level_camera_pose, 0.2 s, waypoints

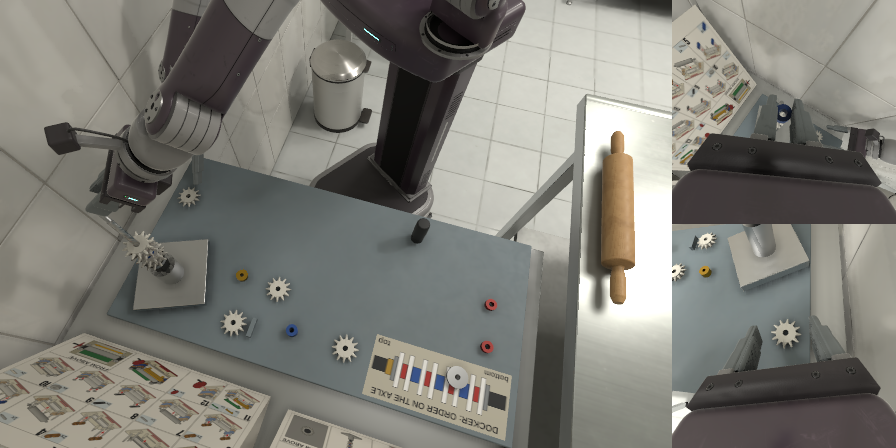R -354 772 481, -8 67 -74, -99 0 11, 67. L -330 487 268, -74 67 -8, -10 0 100, 22. Base. Camera 849, 1 91 42, 100 -1 0
R412693370492567426401500511067 L417622317426567492490500600022 B500500500

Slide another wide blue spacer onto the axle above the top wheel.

R411693370492567426401500511067 L412624316426567492490500599019 B500501500
